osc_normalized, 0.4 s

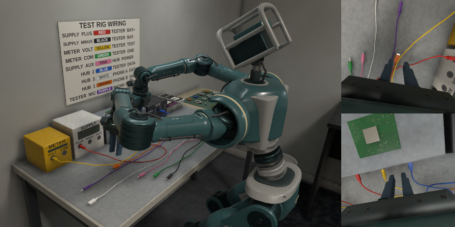R 507 123 95, 18 0 -98, -1 -100 0, 17. L 384 374 73, 1 17 -99, 100 -4 0, 27. Base. Camera -304 1012 611, 53 -76 -38, -81 -59 4

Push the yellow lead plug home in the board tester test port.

[-0.035, 0.237, -0.012, 0.000, 0.000, 0.000, 0.68, 0.000, 0.000, 0.000, 0.000, 0.000, 0.000, 0.51, 0.000, 0.000, 0.000]
